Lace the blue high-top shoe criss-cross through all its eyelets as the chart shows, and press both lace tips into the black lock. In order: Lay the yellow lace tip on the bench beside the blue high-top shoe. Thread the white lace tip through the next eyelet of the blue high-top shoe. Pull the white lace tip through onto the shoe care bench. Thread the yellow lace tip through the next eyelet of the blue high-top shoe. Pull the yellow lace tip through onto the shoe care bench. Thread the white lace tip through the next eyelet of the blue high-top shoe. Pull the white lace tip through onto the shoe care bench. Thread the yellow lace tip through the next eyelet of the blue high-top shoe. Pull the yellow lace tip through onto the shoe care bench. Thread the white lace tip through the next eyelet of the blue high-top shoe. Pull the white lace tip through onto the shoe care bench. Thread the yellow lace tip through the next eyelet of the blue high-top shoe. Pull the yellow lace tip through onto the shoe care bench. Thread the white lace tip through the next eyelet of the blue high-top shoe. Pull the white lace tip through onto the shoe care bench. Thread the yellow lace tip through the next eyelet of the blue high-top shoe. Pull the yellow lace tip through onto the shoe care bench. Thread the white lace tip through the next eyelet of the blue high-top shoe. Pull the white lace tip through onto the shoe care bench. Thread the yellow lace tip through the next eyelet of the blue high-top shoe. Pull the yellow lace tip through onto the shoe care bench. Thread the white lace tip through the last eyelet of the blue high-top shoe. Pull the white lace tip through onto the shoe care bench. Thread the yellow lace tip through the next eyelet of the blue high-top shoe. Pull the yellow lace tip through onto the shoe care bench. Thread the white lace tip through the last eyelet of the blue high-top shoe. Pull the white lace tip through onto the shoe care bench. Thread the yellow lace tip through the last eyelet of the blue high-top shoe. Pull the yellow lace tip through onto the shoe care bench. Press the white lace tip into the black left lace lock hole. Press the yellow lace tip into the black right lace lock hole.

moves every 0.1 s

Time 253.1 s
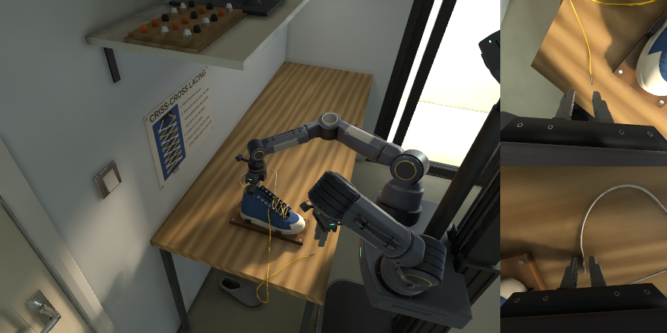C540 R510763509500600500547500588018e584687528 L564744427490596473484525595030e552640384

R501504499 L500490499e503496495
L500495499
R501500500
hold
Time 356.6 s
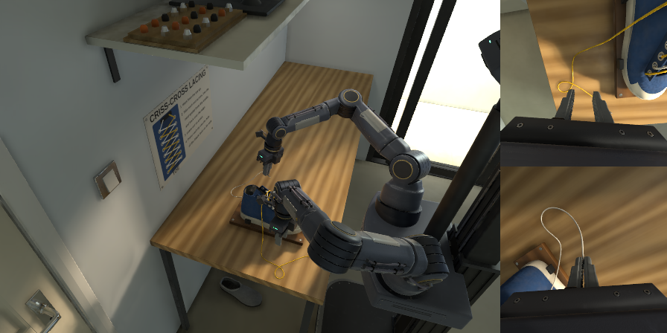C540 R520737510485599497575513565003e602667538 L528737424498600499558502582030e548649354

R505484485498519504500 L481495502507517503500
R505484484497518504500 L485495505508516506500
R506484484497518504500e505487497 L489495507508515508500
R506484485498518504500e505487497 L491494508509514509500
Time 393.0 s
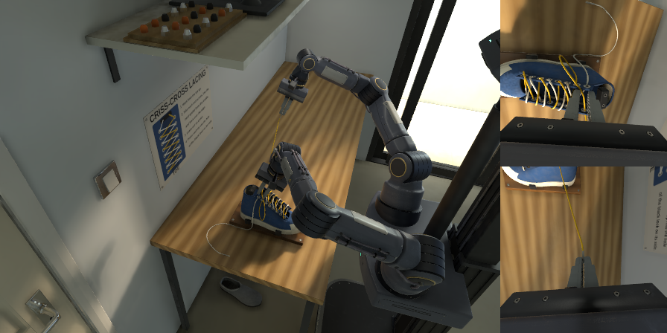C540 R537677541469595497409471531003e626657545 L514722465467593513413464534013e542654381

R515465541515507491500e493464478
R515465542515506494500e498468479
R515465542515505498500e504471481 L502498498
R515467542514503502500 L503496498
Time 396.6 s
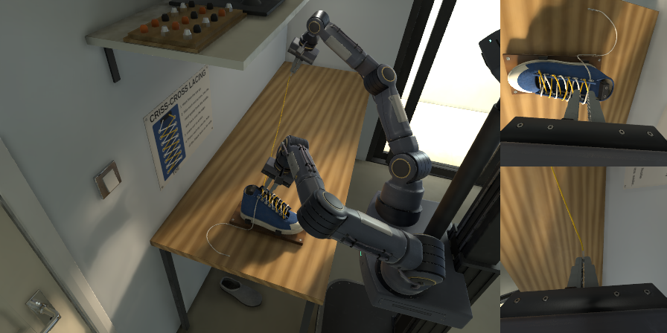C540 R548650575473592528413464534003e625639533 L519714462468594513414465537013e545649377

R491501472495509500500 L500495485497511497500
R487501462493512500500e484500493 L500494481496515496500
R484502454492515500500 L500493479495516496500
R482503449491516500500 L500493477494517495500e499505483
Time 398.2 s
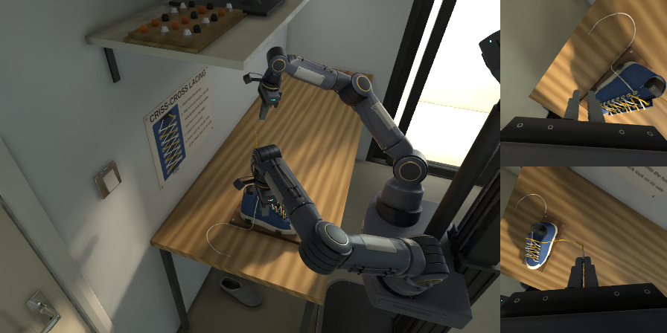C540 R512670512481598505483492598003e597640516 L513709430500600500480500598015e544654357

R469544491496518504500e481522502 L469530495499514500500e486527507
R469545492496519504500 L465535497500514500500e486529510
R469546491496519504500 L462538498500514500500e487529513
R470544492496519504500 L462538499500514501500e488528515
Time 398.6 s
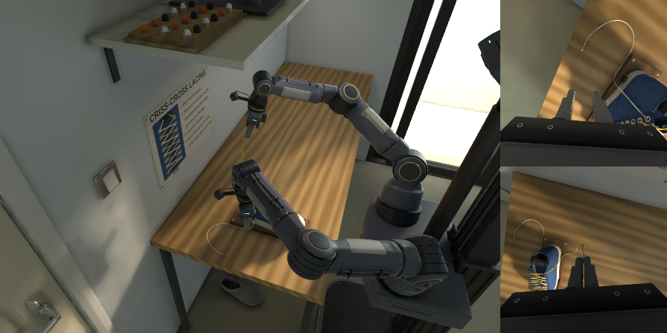C540 R499689508477597504509498600003e590649516 L498723429501600500500500600030e539665361

R472544492496518504500 L462539499500515501500e488529519
R475545497497516503500 L462538499500515501500e490530521
R479547501497514502500 L462538500500514501500
R486548507498510500500 L465534499500513501500
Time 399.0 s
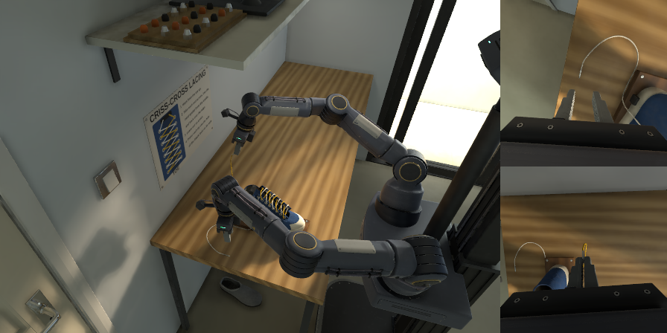C540 R489708508475597505531503595003e582659513 L482740429501600500520500598030e535677369

R494547513498506499500 L472528500500511501500
R500548519499504498500 L480520500500508501500
R504548522500502497500 L488512500500505501500
R508547523500500497500 L494504500
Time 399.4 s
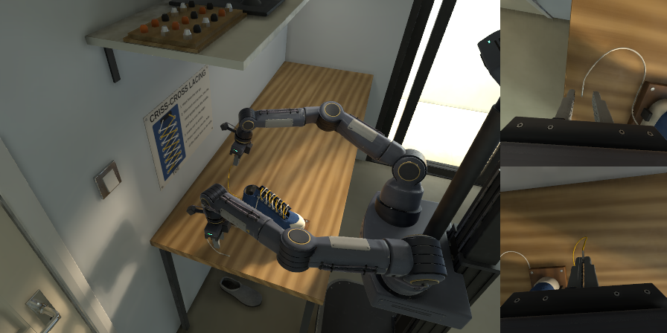C540 R488729516479598505536503593003e580668516 L475747429501600499531500595030e533684377

R511547523500500497500e501527514
R515545522501500498500 L501499500
R518542520501500500500
R523534516502500502500
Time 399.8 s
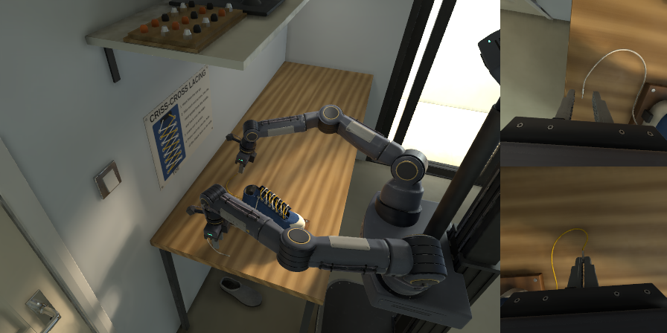C540 R494747525481598506536501593003e583676524 L474748429500600499531500595030e533684377

R528528512502500503500
R532523506
R533518501500500502500e523496521
R535513496e524494519
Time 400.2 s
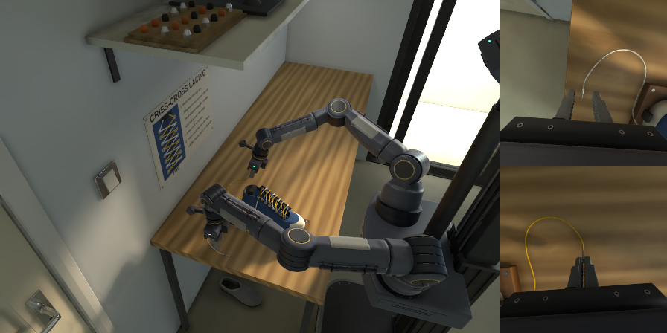C540 R507756527477597508536501593003e593674533 L474747429500600500531500595030e533684377

R534509493e521490514
R529505492e515491509
R524504493e511494506
R517502494e508496504
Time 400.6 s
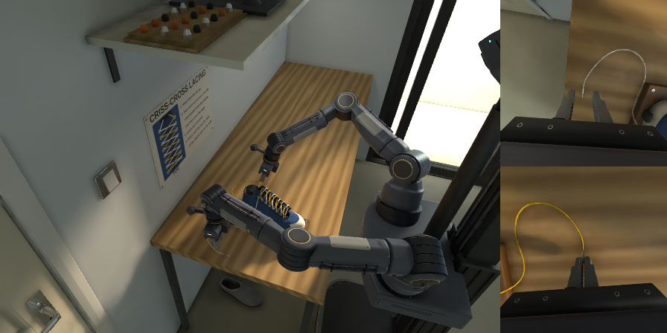C540 R518759524477597508536501593003e600670538 L474748429500600499531500595030e533684377

R511501496501500500528e504498502
R505499498
hold
hold
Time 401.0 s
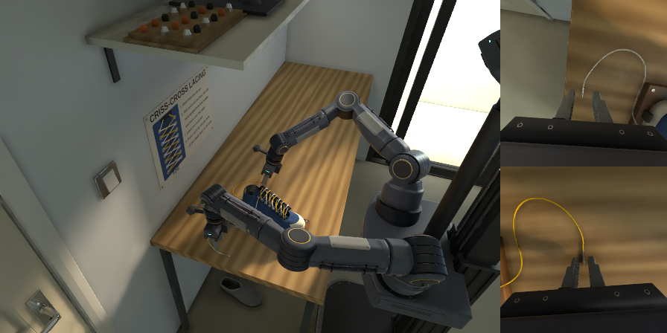C540 R520759523477597509536500593023e602669539 L474747429500600500531500595030e533684377

hold
hold
hold
hold
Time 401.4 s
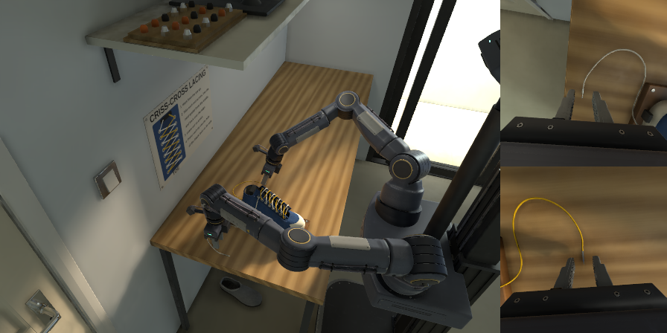C540 R520759523477597509536500593031e602669539 L474747429500600499531500595030e533684377

hold
hold
R501500500
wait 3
R501496500 L502504499501500500494
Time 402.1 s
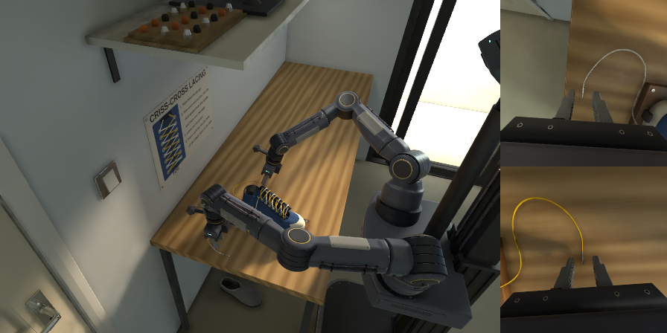C540 R520759523477597509536500593031e602669539 L474748429500600500531500595030e533684377

R500492500 L503509499501501500500
R500486500 L506518498
R501480499 L507524497500502500500e499515494
R501475499 L508527497e499516494
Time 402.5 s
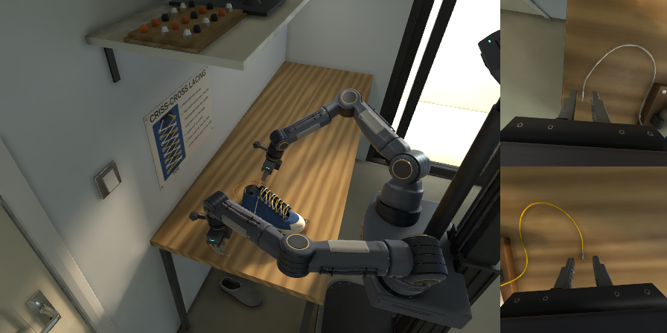C540 R520753523477597509536500593031e603667538 L476756428500600500533500595024e533687375

R501473499 L506523498500501501494e499514496
R501474500 L504518499500501501500
R501477500 L503514499
R501484499 L502508499
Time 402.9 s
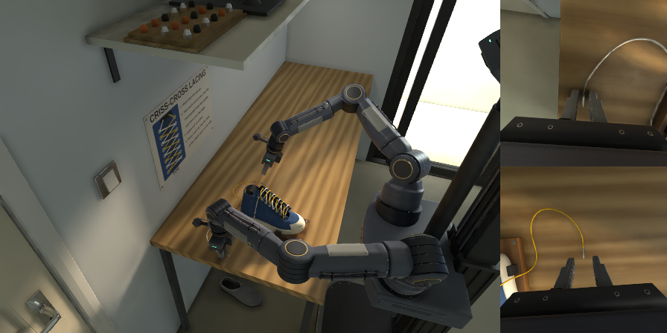C540 R520744523477597509536500593031e605661538 L477763428500600500533500594018e533692373

R501489499 L501504500
hold
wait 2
L501500499500500500494
hold
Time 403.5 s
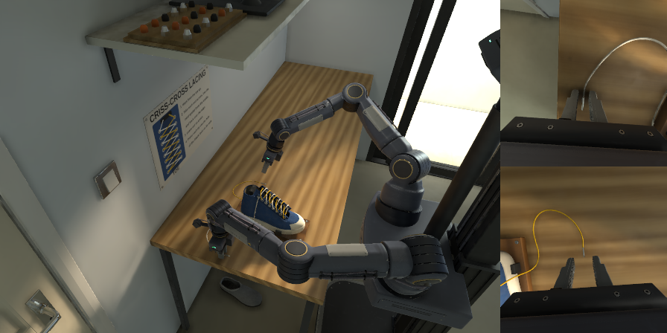C540 R520742523477597509536500593031e606660537 L477764428500600500533500594018e533692373

hold
hold
L501500499500500500495
L501500500500500500496
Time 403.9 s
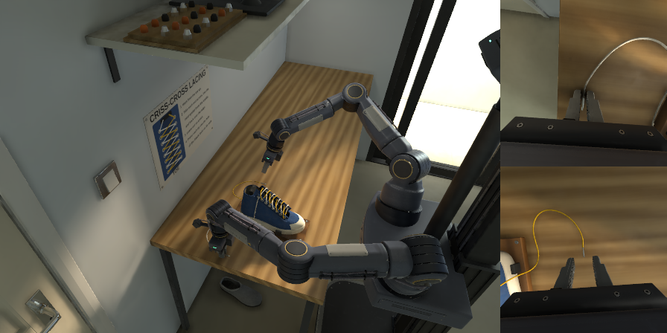C540 R520742523477597509536500593031e606660537 L477764428500600500533500594005e533692373

hold
L501500500501500500497
hold
hold
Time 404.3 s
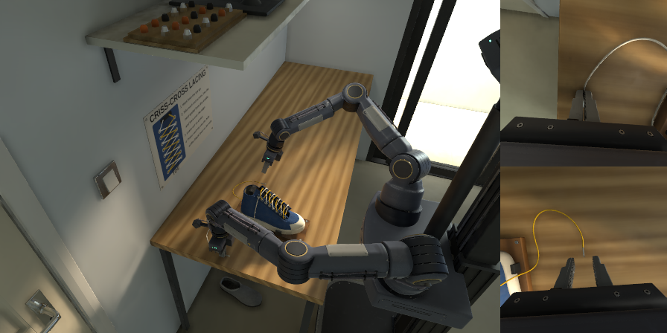C540 R520742523477597509536500593031e606660537 L477764428500600500533499594003e533692373

hold
hold
L501500499500500500504
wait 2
R501496497500498500540 L501494499
R501493494500496501500 L501487500
R502488490500492501500 L502477501501501501500
R503484486500488501500 L502471502503502503500
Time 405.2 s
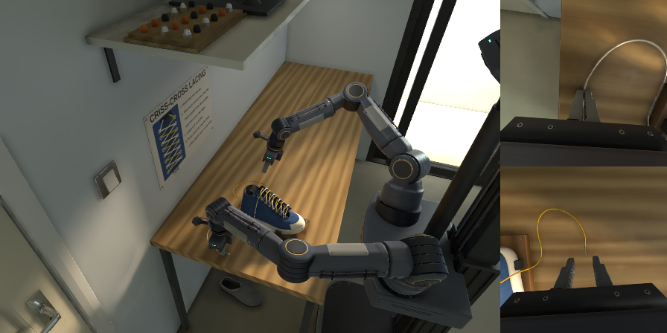C540 R520740521476597507530500595031e606659537 L478760428500600501534499594003e533690373

R503479481499484502500e506497502 L503468503505504505500
R503476479499482502500e507497502 L504471505508505507500
R503475478500480502500e506496501 L506476508511507508500
R503474477500480502500e505495500 L506481510513509510500e505498468
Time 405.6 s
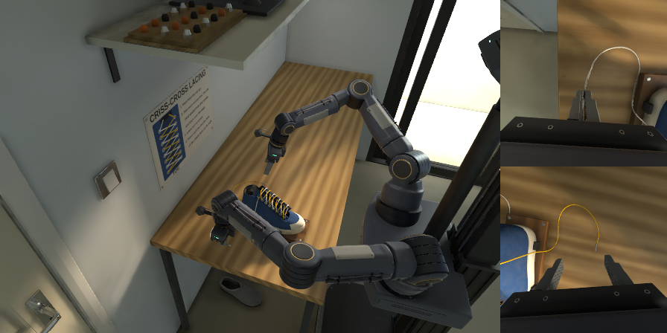C540 R521731514473596500506501600071e610656538 L479748430491599512541493591003e534683363

R503475477500481502500e504496500 L506484510514509511500
R504476477499481502500 L506484510514509511500
R504475478500481503500 L507483511514509511500
R504475478500480503500 L508483511514509511500
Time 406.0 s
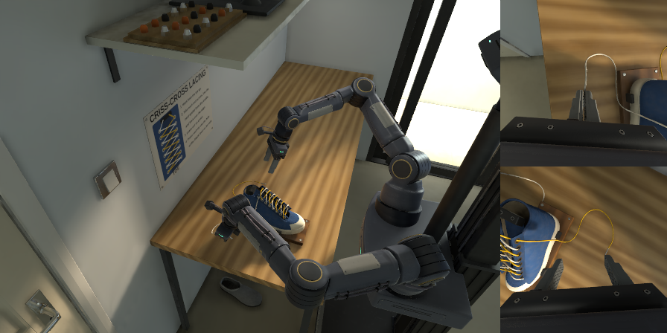C540 R522721504470595492478501598071e612654537 L481742435479592532554483583003e537683351

R504476477500481502500 L508483511513509511500
R503477477499482502500 L507484510513509511500
R501479475499484502500e493502498 L507483511513509511500
R499483473500487501500e489502495 L508483510514509510500e508517480
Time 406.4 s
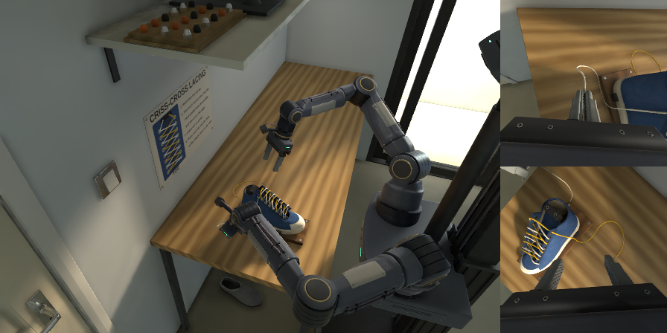C540 R523711495470594484454501589071e612653537 L484735439471581552567478571003e540685341

R495489470500492501500e483502491 L508482510514509510500e508520482
R492493468500495501500 L508483510514510511500e507522483
R491497470 L509482511513509511500e507522487
R491499473 L510482511513509511500e507522488
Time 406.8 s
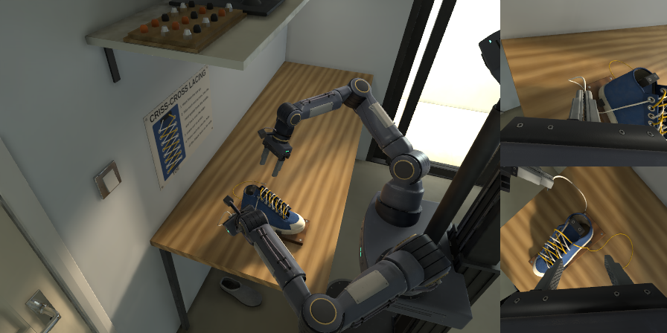C540 R519708483471594482446500584071e604653533 L487728444468564570579477557003e543693334

R494499480 L509481509514509511500e508526489
R497499488 L509482509514509511500e508529491
R499498495 L510481510514509511500e507533496
L510482511513509511500
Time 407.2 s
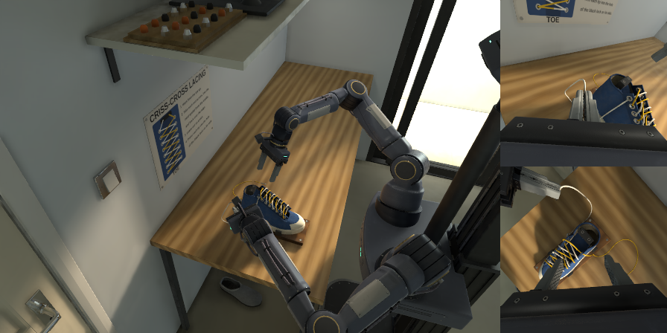C540 R517708477471594482447500585071e601653530 L491721447470545584588480542003e546704330

L510481510513509511500
L511481509513509511500
L510482508514509511500
L510482509514509511500
